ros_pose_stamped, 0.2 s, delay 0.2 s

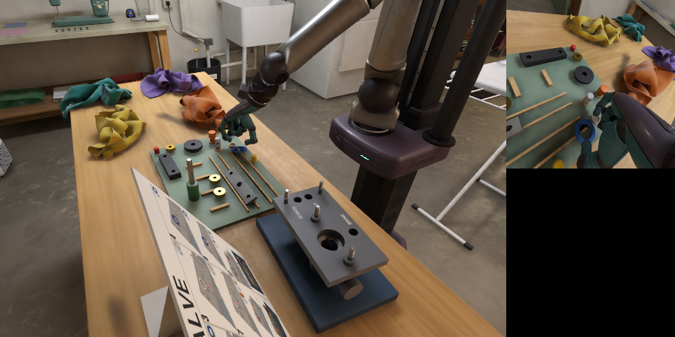R 482 -85 30, 6 22 -97, 50 -85 -16, 29, tips 16 16 107, 16 77 107, 6 44 74, -10 40 66, -21 39 60. Base. Camera 793 585 492, -38 -71 -59, -89 46 1
pose: {position: {x: 0.4821, y: -0.0851, z: 0.0303}, orientation: {x: -0.959, y: -0.257, z: -0.056, w: 0.101}}
gripper: {position: 0.0289}
thumb: {thumb_x: 0.0162, thumb_y: 0.0163, thumb_z: 0.1068}
index: {index_x: 0.0164, index_y: 0.0769, index_z: 0.1073}
middle: {middle_x: 0.0064, middle_y: 0.0436, middle_z: 0.0739}
ring: {ring_x: -0.0096, ring_y: 0.0399, ring_z: 0.0661}
little: {little_x: -0.0212, little_y: 0.0389, little_z: 0.0596}
base: {forward: 0.0000, left: 0.0000, turn_left: 0.000}

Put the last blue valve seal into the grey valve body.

pose: {position: {x: 0.4826, y: -0.0815, z: 0.0213}, orientation: {x: -0.960, y: -0.257, z: -0.051, w: 0.101}}
gripper: {position: 0.0291}
thumb: {thumb_x: 0.0163, thumb_y: 0.0161, thumb_z: 0.1067}
index: {index_x: 0.0164, index_y: 0.0770, index_z: 0.1073}
middle: {middle_x: 0.0064, middle_y: 0.0436, middle_z: 0.0740}
ring: {ring_x: -0.0096, ring_y: 0.0399, ring_z: 0.0662}
little: {little_x: -0.0210, little_y: 0.0389, little_z: 0.0593}
base: {forward: 0.0000, left: -0.0002, turn_left: 0.000}
